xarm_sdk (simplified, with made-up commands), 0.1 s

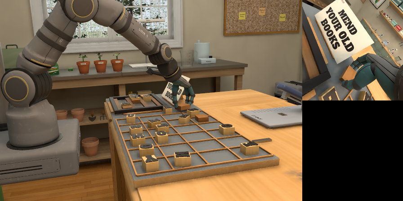R 550 139 42, -1 -1 -100, 93 38 -1, 40, tips 13 12 104, 18 65 106, 3 65 105. Base. Camera 224 -803 297, 21 95 -23, 97 -23 -4
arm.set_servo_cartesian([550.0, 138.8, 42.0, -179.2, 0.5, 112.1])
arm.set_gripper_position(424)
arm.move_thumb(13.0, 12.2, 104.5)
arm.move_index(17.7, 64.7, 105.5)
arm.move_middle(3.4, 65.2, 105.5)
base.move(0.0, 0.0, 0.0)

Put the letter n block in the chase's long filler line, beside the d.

arm.set_servo_cartesian([545.1, 132.4, 40.2, -179.8, 0.0, 127.8])
arm.set_gripper_position(263)
arm.move_thumb(13.9, 25.1, 102.6)
arm.move_index(17.7, 56.7, 104.5)
arm.move_middle(3.4, 60.9, 104.6)
